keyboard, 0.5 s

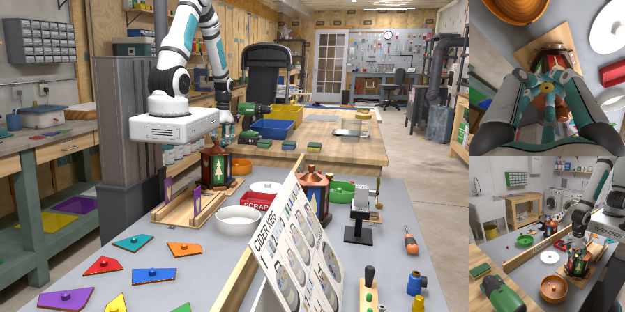R -53 381 1633, -4 99 -11, -15 -12 -98, 19, tips 0 -17 145, 12 -11 145, 11 13 146, -3 17 146, -18 -4 147. Base. Camera 554, 0 26 97, 100 -1 0

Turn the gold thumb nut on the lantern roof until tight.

> z2 thumb 0 -12 6 index 9 -19 7 middle 17 7 9 ring 3 23 9 little -24 4 11
